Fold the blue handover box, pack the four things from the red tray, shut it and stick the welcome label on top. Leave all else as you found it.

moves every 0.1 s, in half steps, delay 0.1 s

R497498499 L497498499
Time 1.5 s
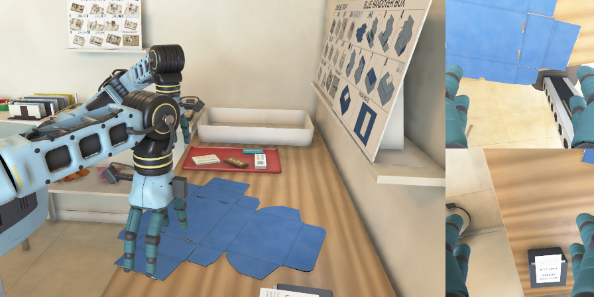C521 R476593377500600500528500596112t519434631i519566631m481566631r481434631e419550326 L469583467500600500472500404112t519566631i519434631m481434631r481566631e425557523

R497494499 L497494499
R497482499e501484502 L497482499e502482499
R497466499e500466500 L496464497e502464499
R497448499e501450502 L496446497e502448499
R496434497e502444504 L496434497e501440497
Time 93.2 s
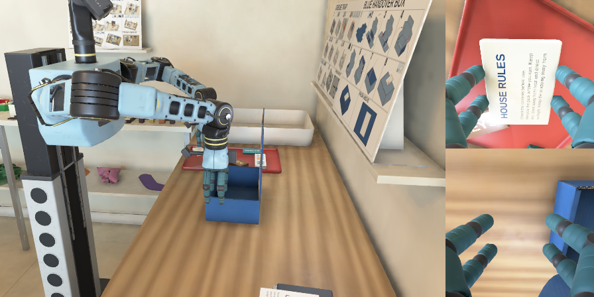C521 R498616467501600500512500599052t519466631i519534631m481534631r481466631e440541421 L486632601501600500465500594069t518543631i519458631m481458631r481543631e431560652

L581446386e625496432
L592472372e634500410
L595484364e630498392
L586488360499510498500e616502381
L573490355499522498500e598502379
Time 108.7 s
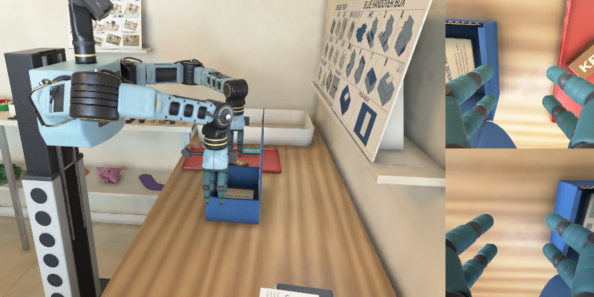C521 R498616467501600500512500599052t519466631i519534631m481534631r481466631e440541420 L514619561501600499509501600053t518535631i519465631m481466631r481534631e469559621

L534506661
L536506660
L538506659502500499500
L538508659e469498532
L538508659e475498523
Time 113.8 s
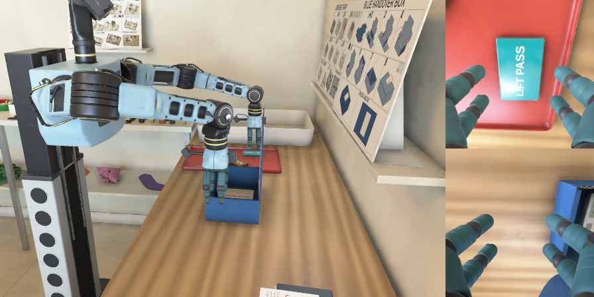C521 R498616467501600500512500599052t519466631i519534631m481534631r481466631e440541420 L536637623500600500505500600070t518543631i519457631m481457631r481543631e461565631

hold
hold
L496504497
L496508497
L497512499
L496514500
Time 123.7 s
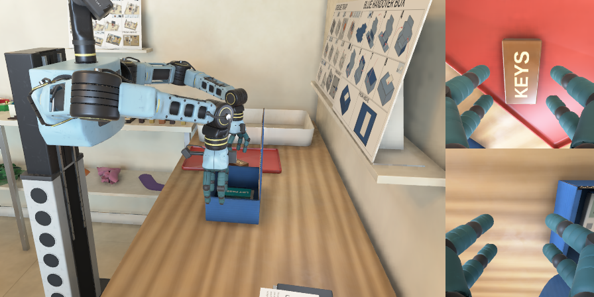C521 R498616467501600500512500599052t519466631i519534631m481534631r481466631e440541421 L515635594499600500573501568061t518539631i519461631m481461631r481539631e455563638

L497546499
L498526501
hold
hold
hold
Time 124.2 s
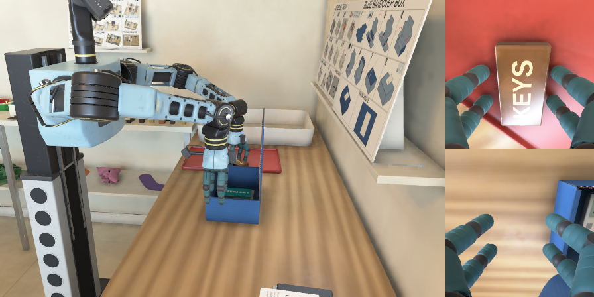C521 R498616467501600500512500599052t519466631i519534631m481534631r481466631e440541420 L515645594499600500573500568062t518539631i519461631m481461631r481539631e456565636

hold
Lt500495500i500505500m500505500r500495500
hold
Lt500495500r500495500
Lt500495500i500505500m500505500r500495500
Lt500495500i500505500m500505500r500495500
Lt500495500i500505500m500505500r500495500
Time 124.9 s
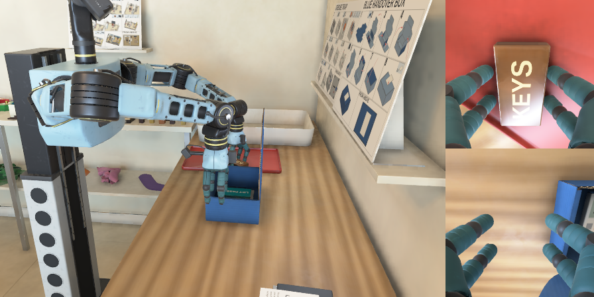C521 R498616467501600500512500599052t519466631i519534631m481534631r481466631e440541420 L515645594500600500573500568052t518534631i519466631m481466631r481534631e456565636

Lt500498500i500505500m500505500r500495500
Lt500497499i500505499m500505499r500495499
Lt500492498i500513497m500513497r500488497
Lt500487497i500520495m500520495r500480495
L497484499t500486497i500521495m500521495r500479495
L498460496t500487497
L497422484r500480495
L495384467
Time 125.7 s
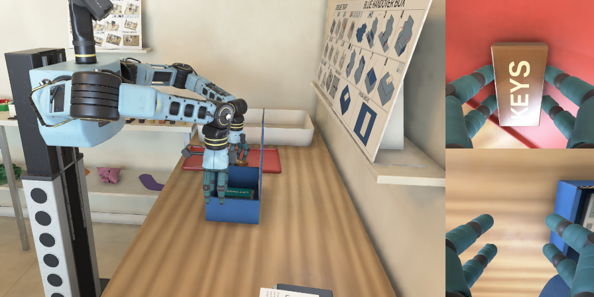C521 R498616467501600500512500599052t519466631i519534631m481534631r481466631e440541420 L515643594500600500573500568044t518530630i519469631m481470631r481530631e456565637

L494374436500498500500
L492394400500494500500
L492428367501490502500e559476437
L492458342501484502500
L492478333500472500500
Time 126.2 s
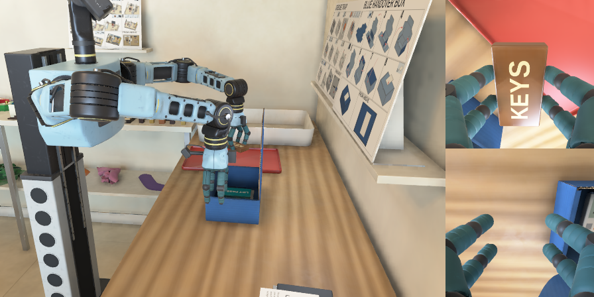C521 R498616467501600500512500599052t519466631i519534631m481534631r481466631e440541420 L514621579500600500571500570044t518530630i519469631m481470631r481530631e460559633

L491490327500456500500
L491496327497444499500e561504372
L493498326497438499500e552504358
L493500326497436499500e537504354
L496500327499434498500e526506340
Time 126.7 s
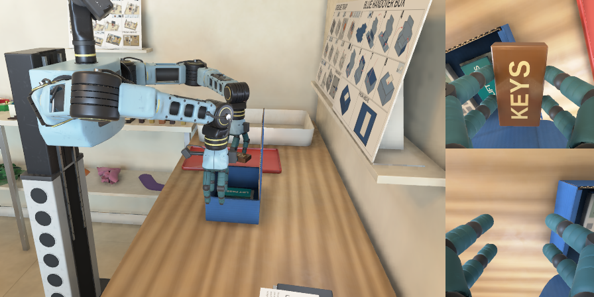C521 R498616467501600500512500599052t519466631i519534631m481534631r481466631e440541420 L513619542500600501546500589044t518530630i519469631m481470631r481530631e474558608

L496518336499446498500e509512341
L499550352
L500580387496486497500
L500606434
L501602473
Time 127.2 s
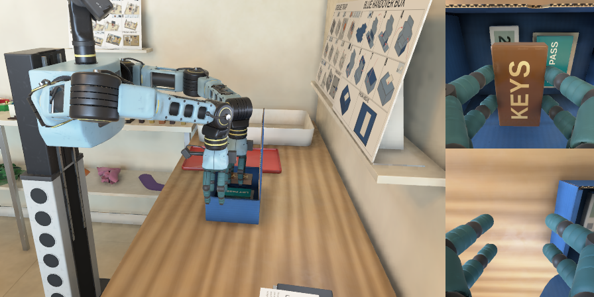C521 R498616467501600500512500599052t519466631i519534631m481534631r481466631e440541420 L513626508499600501514499599044t518530630i519469631m481470631r481530631e476562575

L500578496
L499548503
hold
L499508503
hold
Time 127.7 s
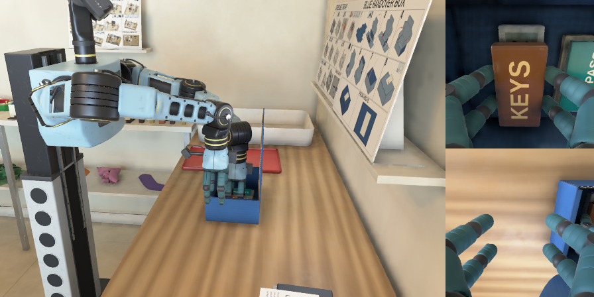C521 R498616467501600500512500599052t519466631i519534631m481534631r481466631e440541420 L513641505500600500513500599044t518530630i519469631m481470631r481530631e473570569

hold
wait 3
L497498504
L498498505
hold
hold
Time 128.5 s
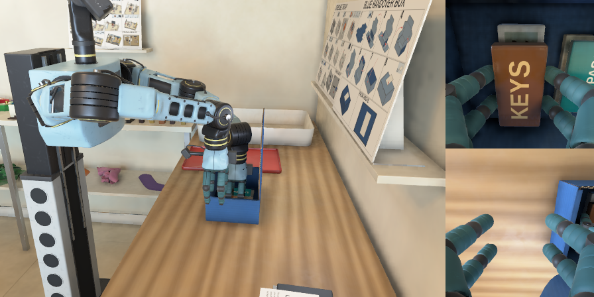C521 R498616467501600500512500599052t519466631i519534631m481534631r481466631e440541420 L513642505500600500513500599044t518530630i519469631m481470631r481530631e473571569

hold
Lt500491499i500516497m500515497r500485497
Lt500497499i500505499m500505499r500495499
Lt500501500i500499500m500499500r500501500
Lt500503500i500497500m500497500r500503500
Lt500505500i500495500m500495500r500505500
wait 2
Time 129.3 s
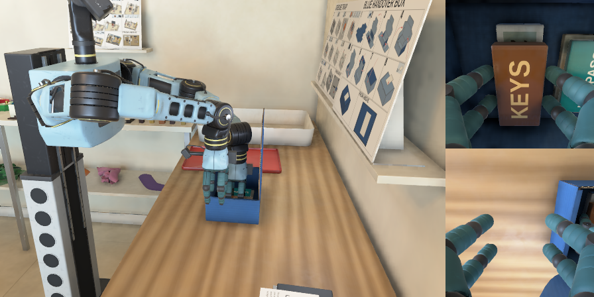C521 R498616467501600500512500599052t519466631i519534631m481534631r481466631e440541420 L513642505500600500513500599052t518534631i519466631m481466631r481534631e473571569

hold
L497492504
L497458504t500501501
L497420508e511456519
L495392531
R498496505500496500500 L491386560500504500500
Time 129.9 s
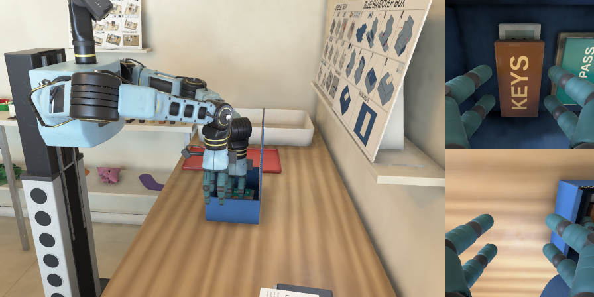C521 R498616467501600500512500599052t519466631i519534631m481534631r481466631e440541420 L513636505500600500513500599057t518537631i519464631m481464631r481536631e474568571

R506482522500480500500 L493396594501520502500
R515466541500458500500 L497410616501542502500
R525452561500440500500 L502420630501562502500
R529444570500428500500e539480550 L505424633501574502500e488464614
R531440576499424498500 L506426634501580502500e481466606
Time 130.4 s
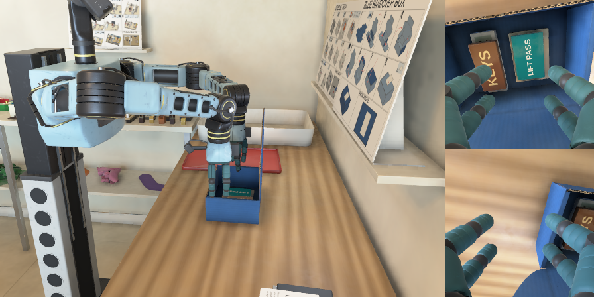C521 R500613471500600501497499600052t519466631i519534631m481534631r481466631e443540424 L513616521501600499528500596057t518537631i519464631m481464631r481536631e477557592

R529438570499422498500 L507426627504582503500e476468593
R526438545500420500500 L512428600503582501500e480474565
R525436510500420500500 L520430570503582501500e487472533
R523434483502420499500 L526432545503582501500
R525434468502420499500 L530432530503582501500
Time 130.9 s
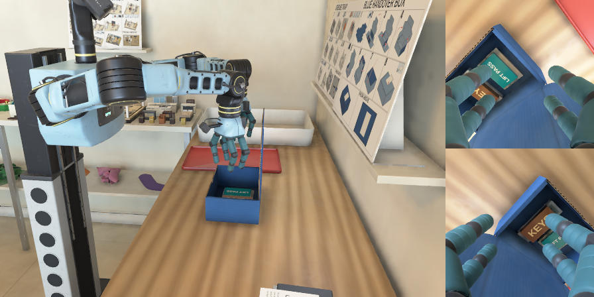C521 R507599484500600500438500579052t519466631i519534631m481534631r481466631e450536433 L516599548501600499580500560057t518537631i519464631m481464631r481536631e473550611

R528438467502420499500 L535436523501580502500
R541446470502422499500 L549444519500578500500
R579468476503428496500e535508550 L584468505497572499500
R610490481505436497500e551520584 L611488492495562498500
R593502487505456496500 L593502487495542498500
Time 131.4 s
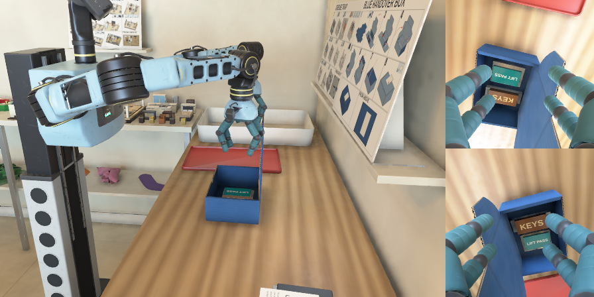C521 R516587478499600502405499531052t519466631i519534631m481534631r481466631e451536436 L526586552499600499600501505057t518537631i519464631m481464631r481536631e474546607

R552506493
hold
R495496503498500496500
hold
hold
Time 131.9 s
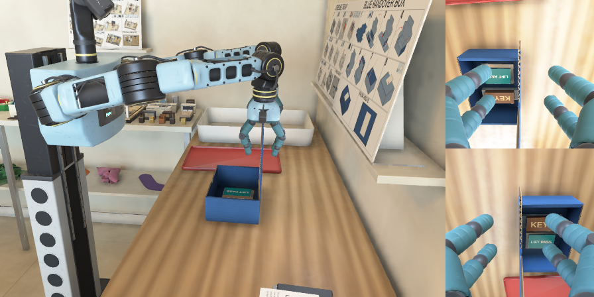C521 R528587476500600504401499512052t519466631i519534631m481534631r481466631e457538445 L538587551499600496599501486057t518537631i519464631m481464631r481536631e476546596

hold
L500502500
R497500499 L499502498
hold
R497500499
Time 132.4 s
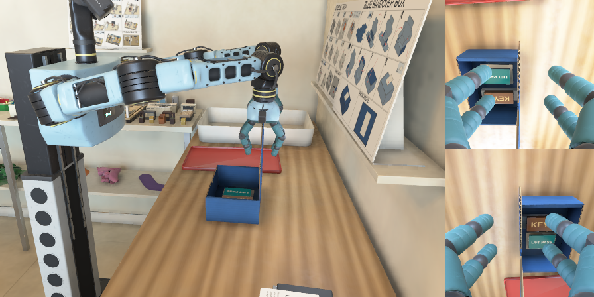C521 R528587476500600504401500513052t519466631i519534631m481534631r481466631e457538445 L538587551499600497599500487057t518537631i519464631m481464631r481536631e476546596

L497500499
hold
hold
hold
R492514502500500496500t500505500i500495500m500495500r500505500 L494514501498500496500t500495500i500505500m500505500r500495500
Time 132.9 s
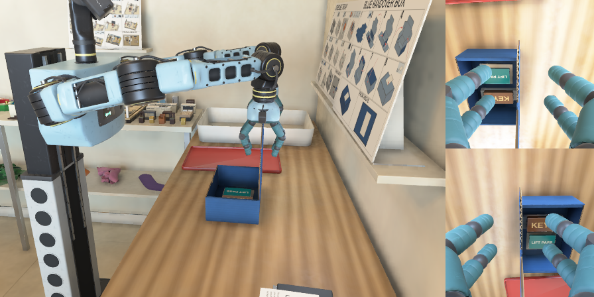C521 R528587476500600504401500513052t519466631i519534631m481534631r481466631e457538445 L538587550499600497599500487057t518537631i519464631m481464631r481536631e476546596

R490530502499500494500 L489532501499500494500
R490546502t500505500i500495500r500505500 L491548500499500494500t500495500i500505500m500505500
R495554503t500505500i500495500m500495500r500505500 L494554501t500495500i500505500m500505500r500495500
R499558503t500505500i500495500m500495500r500505500 L497558499t500494500i500505500m500505500r500495500
R501556502t500505500i500495500m500495500r500505500 L499556498i500505500m500505500r500495500
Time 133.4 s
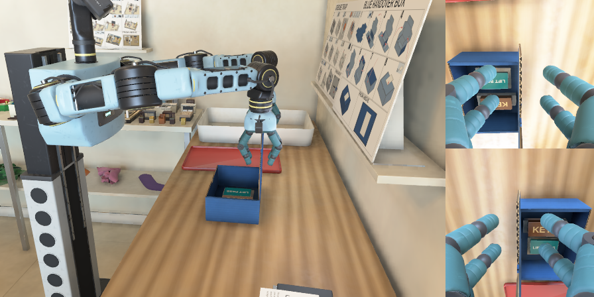C521 R528595476503600503401502513040t519472631i519528631m481529631r481472631e456540442 L537595550502600496599497487045t518530631i519469631m481469631r481531631e476549599

R499540503t500505500i500495500m500495500r500505500 L499540498t500494500i500505500m500505500r500495500
Rt500505500i500495500m500495500r500505500 Lt500494500i500505500m500505500r500495500
Rt500505500i500495500m500495500r500505500 Lt500494500i500505500m500505500r500495500
Rt500505500i500495500m500495500r500505500 Lt500494500i500505500m500505500r500495500
Rt500505500i500495500m500495500r500505500 Lt500494500i500505500m500505500r500495500
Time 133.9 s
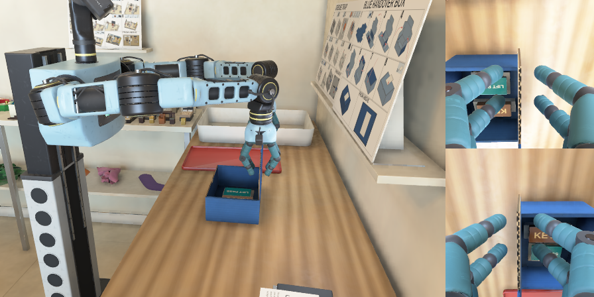C521 R528602477503600504401502513025t519480631i519521631m481522631r481478631e457544442 L538602550502600496599497487029t518521631i519476631m481476631r481524631e476553600

Rt500505500i500495500m500495500r500505500 Lt500494500i500505500m500505500r500495500
Rt500505500i500495500m500495500r500505500 Lt500494500i500505500m500505500r500495500
Rt500505500i500495500m500495500r500505500 Lt500494500i500505500m500505500r500495500
Rt500505500i500495500m500495500r500505500 Lt500494500i500505500m500505500r500495500
Rt500505500i500495500m500495500r500505500 Lt500494500i500505500m500505500r500495500
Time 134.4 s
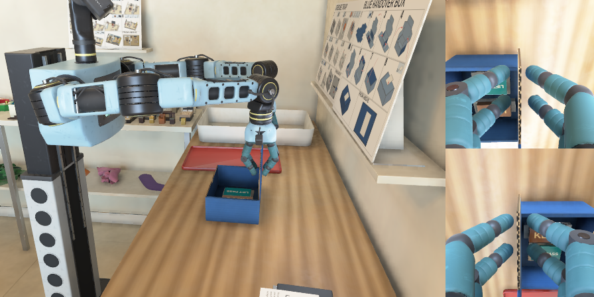C521 R528602477503600504401502513011t519487631i519514631m481515631r481485631e457544442 L538602550502600496599497487013t518513632i519483631m481483631r481517631e476553600

Rt500505500i500495500m500495500r500505500 Lt500494500i500505500m500505500r500495500
Rt500505500i500495500m500495500r500505500 L496498502t500494500i500505500m500505500r500495500
R496496500t500505500i500495500m500495500r500505500 L495496503i500505500m500505500r500495500
R494496501t500501500i500495500m500495500r500505500 Li500505500m500505500r500495500
Rt500502499i500498499m500498499r500502499 Lt500499499i500501500m500505500r500495500
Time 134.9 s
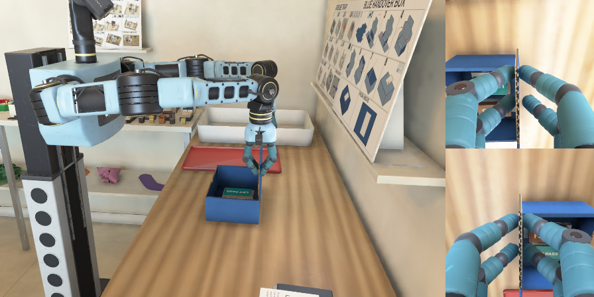C521 R528602477503600504401502513000t519493632i519509632m481509631r481492631e457544442 L538602550502600496599497487001t518506632i519489631m481489631r481510631e476553600

Rt500506497i500493496m500494497r500506497 Lm500501499r500495500
Rt500509495i500489494m500490494r500511494 Lt500495498i500505498m500504498r500498499
Rt500510495i500487493m500488494r500513493 Lt500492497i500510496m500509496r500494497
Rt500509496i500487494r500512494 Lt500489495i500515493m500514493r500490494
R494498501500510500500r500511495 L494498501500490500500i500515493m500515493r500489494
R487498502502530499500e496492497 L487498500500470500500r500490495e501494506
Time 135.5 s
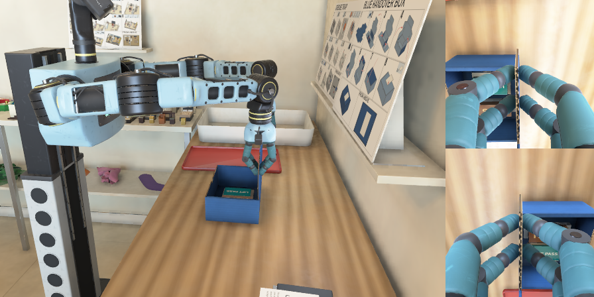C521 R528602477503600504401502513000t519494631i519508631m481508630r481493630e456544441 L537602550502600496599497487000t518504631i519490631m481491631r481506630e476553600

R482498504502550499500 L482498500498450501500
R479498508502562499500 L477498498497438499500
R480496509502566499500 L479498497497434499500
R481498511502568499500 L477498493497432499500
R482498513503568501500e497490499 L479498492496432502500
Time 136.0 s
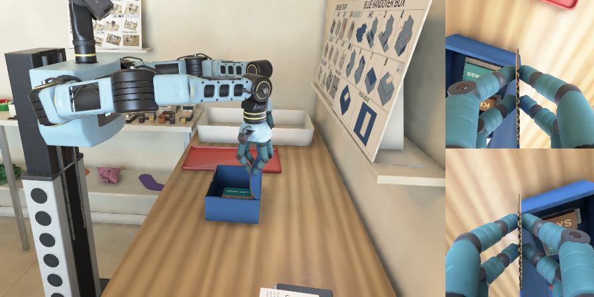C521 R525602478505600503413503549000t519493631i519508631m481508631r481494630e455542439 L534602550504600496597497525000t519505631i519491631m481491631r481506630e475552604

R483500515503568501500e499490503 L480498490496432502500
R484498518503566501500e498488505 L481498487496434502500
R485498520502566499500 L482500486498432501500
R488498521502566499500 L483498484498432501500
R491498522504566498500 L487498482497432499500e502494490
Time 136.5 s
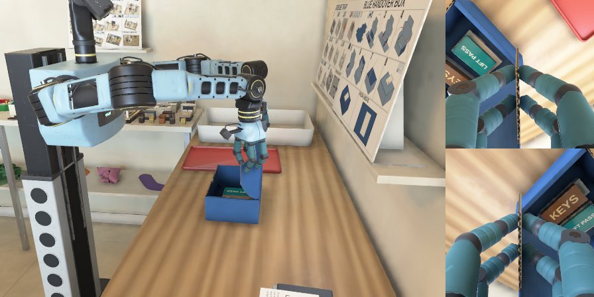C521 R522602481506600501447502585000t519494631i519508631m481508630r481493630e454539438 L530602548505600497573498568000t519505631i519491631m481492631r481506630e475553605

R491498522504566500500 L489498481497436499500
R492498521504564498500 L489498481496438500500
R494500520504558498500 L489500481496442500500
R494500520505552497500e503492512 L490500483495446498500
R491502518508546494500 L487502486490454494500
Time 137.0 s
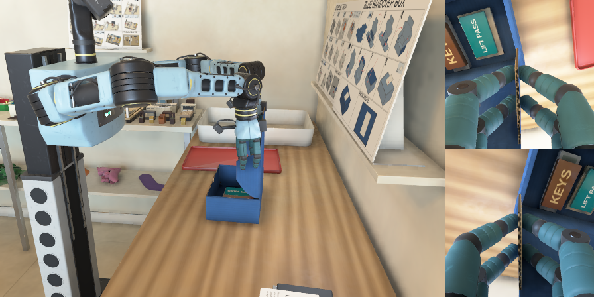C521 R521602485508600500491500600000t519494631i519508631m481508630r481493631e454538440 L528602544507600498534500594000t519504631i519491631m481492631r481507630e475552604

R485504516513540485500 L481504489483460488500
R477508513516530477500 L475508494478470482500m500512495
R469512510519518469500 L469512499473482475500
R465516505520506462500 L464516504472494469500
R462522505519500460500 L461520507470502465500e460520588
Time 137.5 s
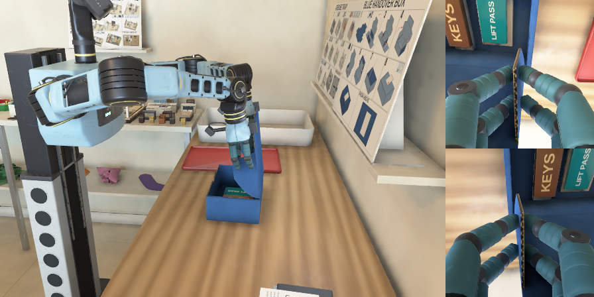C521 R517604487523597507515490598000t519494631i519508631m481507630r481493631e450536434 L524604542520597487511511599000t519504631i519490631m481492631r481507630e473554612

R461526503518494458500e448508436 L461524507472506464500
R461528503515492457500e451514443 L461528507474506464500
R463532502513492456500 L463532506478508462500
R464536504510492455500 L465534505479508459500
R466540503507492455500 L467536505480508458500
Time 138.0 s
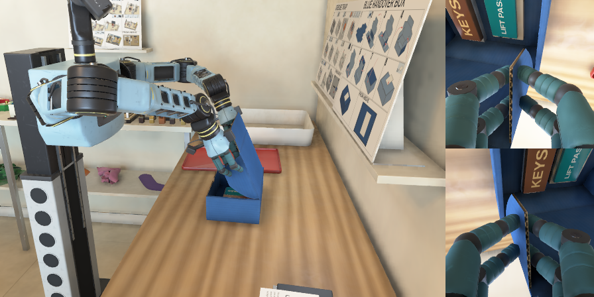C521 R510608488551584518506475597000t519494631i519508631m481508631r481494630e439538421 L517609544545584469520525595000t519504631i519490631m481492631r481506630e463559629

R469542504507490455500 L469538504482508458500t500491496m500513493
R475536503506492462500 L472534502486508465500
R483524501504494476500 L480520500490506478500
L491508500
hold
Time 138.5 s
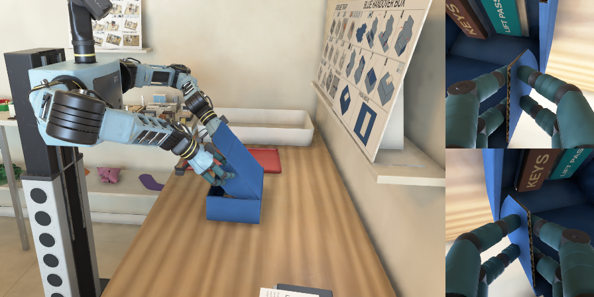C521 R505615489570566525493471596000t518494630i519509631m481508631r481494630e433549413 L512615544562566458531528591000t519504631i519489632m481492631r481507630e454566638

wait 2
R500502500t500504499i500492497m500493497r500505498
Rt500501500i500499500m500499500r500501500
Rt500498500i500502500m500502500r500498500
Rt500496500i500504500m500504500r500496500
Rt500491500i500507499m500507500r500493500
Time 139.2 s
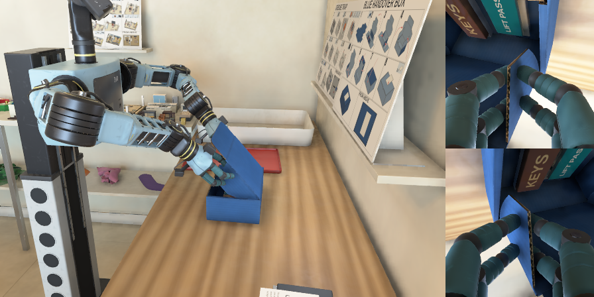C521 R505615489571566525493471595001t518494631i519510632m481509631r481492631e432550413 L512615544562566458531529590000t519504631i519489632m481492631r481507630e453567639

Rt500491500i500505499m500506500r500492500 Lt500492497i500516493
Rt500492500m500504500r500493501
Rt500495500r500497501
hold
Rt500501500r500501500
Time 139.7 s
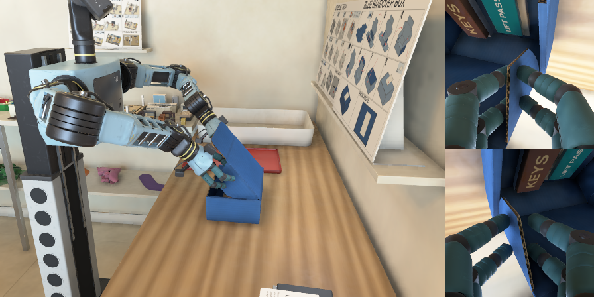C521 R505615489571566525493471596017t518482631i519516631m481516631r481484631e433550413 L512615544562566457531529590000t519504631i519489632m481492631r481506630e453566639

R491492495t500503500
R476478491
R461462483498500501500
R454452477494498505500
R458446467480492514500
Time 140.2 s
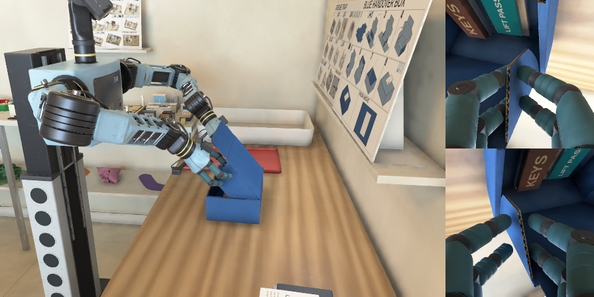C521 R502612488571566525493472596015t518484631i519516631m481516631r481484631e429549411 L512615544562566458531529590000t519504631i519489632m481492631r481506630e453566639

R464438453464486528500e465452492
R470434455452474534500m500497499 Li500517492m500515493r500492496
R473434475446458530500
R477438502447446523500m500499500
R480442518450438517500
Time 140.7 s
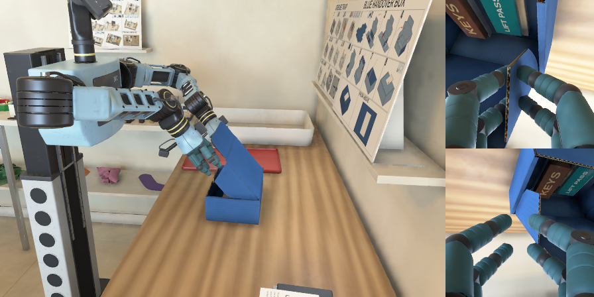C521 R494600480556582515482494598015t518485631i519516631m481516631r481484631e422540409 L512615544562566458532529591000t519504631i519489632m481491631r481506630e453566639

R482444524453434513500
R482444526454432511500
R486446531455432512500
R491450542459430515500e540450552
R501456555462430518500e550452565
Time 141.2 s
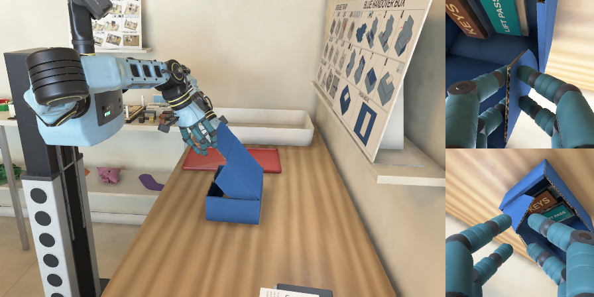C521 R490588484542591507439522576015t518484631i519516631m481515631r481484631e427529415 L512615544562566458532528591000t519504631i519489632m481491631r481506630e453566639

R513462569466430521500e562458579
R521468581468430522500e571468590
R522472589474432524500e574478600
R523478600480444523500e574488609
R525486614490466520500e570496620
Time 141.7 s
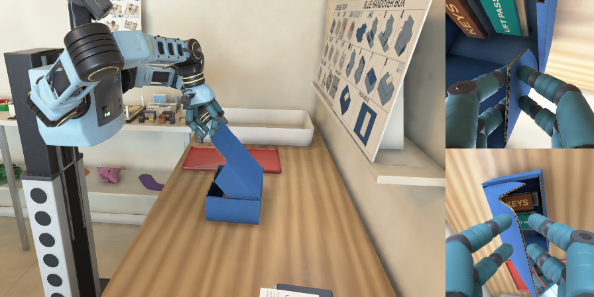C521 R493580498525597500407524528015t518484631i519516631m481515631r481484631e440521432 L512615544562566458532528591000t519504631i519489632m481491631r481506630e453566639

R522494607497484517500 Lt500493497i500517491m500515492r500493497
R512498572
R504500531
hold
hold
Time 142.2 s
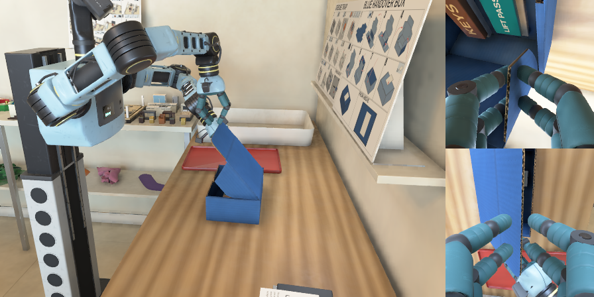C521 R496579517513599498402513512015t518484631i519516631m481515631r481484631e451521451 L512615544562566458532529590000t519504631i519490631m481491631r481505630e453566639

hold
hold
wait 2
R498498496
hold
hold
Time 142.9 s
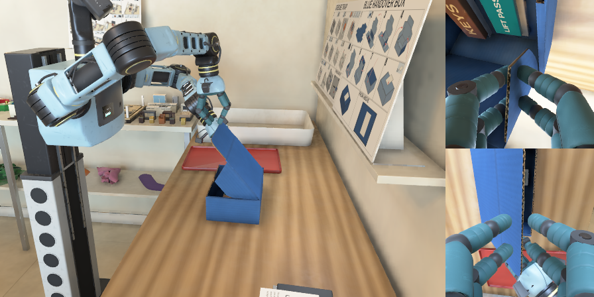C521 R497579517514599499402514512015t518484631i519516631m481515631r481484631e451521451 L512615544562566458532528591000t519504631i519490631m481491631r481506630e453566639

hold
R500504500500502504500t500504500i500496500m500495500r500505500
R500508500502502508500t500505500
R503512501502502510500i500496500m500495500r500505500
R503512501502502510500t500505500i500496500m500495500r500505500
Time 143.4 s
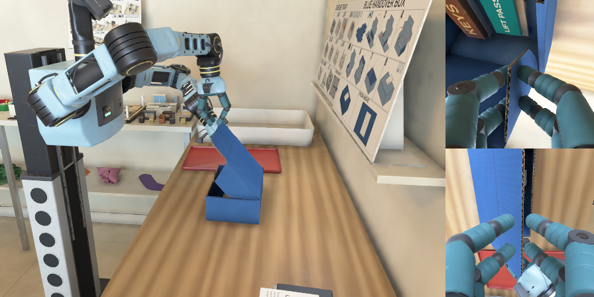C521 R497579516511599499401511513009t518488631i519513631m481512631r481488631e451521451 L512615544562566458532528591000t519504631i519490631m481491631r481506630e453566639

R500512500501502511500t500505500i500496500m500495500r500505500 Li500518491m500516492r500494498
R502512499501502511500t500505500i500496500m500495500r500505500
R504516498502502513500t500505500i500496500m500495500r500505500
R505520497502500510500t500503500i500496500
R499520498502500508500i500495500
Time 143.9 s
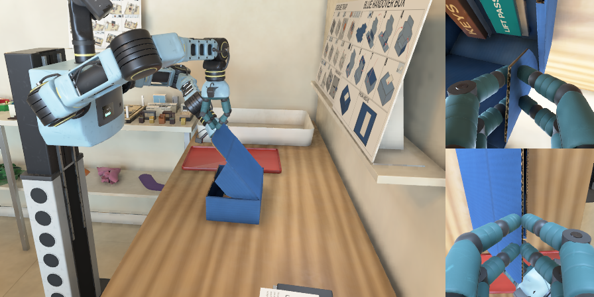C521 R498582517502600500401502515000t518494631i519509631m481507632r481493632e454524453 L512615544562566458532528591000t519504631i519490631m481491631r481506630e453566639

R491518500t500504498i500494498m500492497r500508497
Rm500493497r500507497
R494506501t500505498m500492497r500508497
hold
hold
